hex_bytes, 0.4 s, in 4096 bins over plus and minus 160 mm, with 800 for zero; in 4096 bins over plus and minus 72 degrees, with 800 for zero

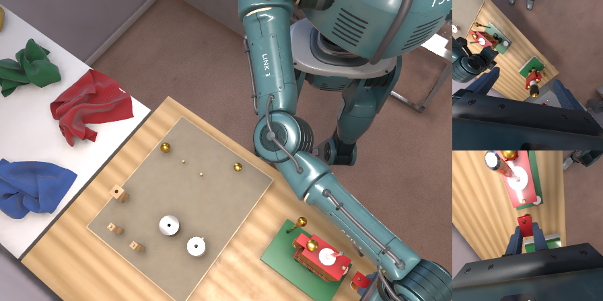R 270 744 -12, -1 100 -1, 62 1 79, 21. L 451 452 26, 0 100 0, 99 0 -10, 110. Base. Camera 1767, 0 94 34, 100 0 0

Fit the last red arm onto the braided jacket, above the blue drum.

8828478558077FE7DEE56800800800800800800000800800800
